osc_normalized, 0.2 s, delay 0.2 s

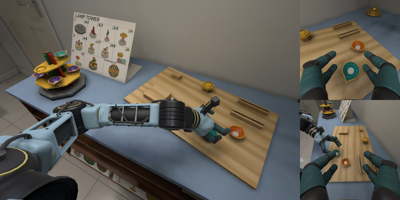R 544 -205 1037, 21 79 -57, 97 -26 0, 64, tips 19 -40 131, 19 40 131, -19 40 131, -19 -40 131. L 490 -31 880, 60 -55 -58, -68 -74 0, 64, tips 19 41 131, 19 -40 131, -19 -40 131, -19 40 131. Base. Head 27 45. Camera 126 36 1295, 63 32 -71, 45 -89 0

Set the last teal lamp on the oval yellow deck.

[0.000, 0.000, 0.000, 0.000, 0.000, 0.000, -0.16, 0.000, 0.000, 0.000, 0.000, 0.000, 0.000, 0.000, 0.000, 0.000, 0.000, 0.000, 0.000, 0.002, 0.001, -0.004, 0.000, 0.000, 0.000, -0.15, 0.000, 0.000, 0.000, 0.000, 0.000, 0.000, 0.000, 0.000, 0.000, 0.000, 0.000, 0.000, 0.000, 0.000, 0.000, 0.000, 0.000]
